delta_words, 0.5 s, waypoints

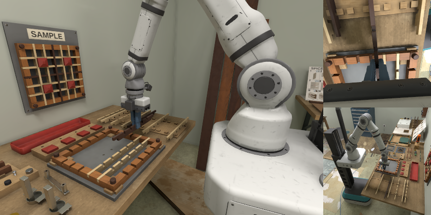R -102 287 639, 0 100 1, 89 0 -46, 7. Base. Camera 361, 0 31 95, 100 -1 0

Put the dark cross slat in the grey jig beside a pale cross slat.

R left 69 down 10 near 96 tipaway 0 close 7 B500500500
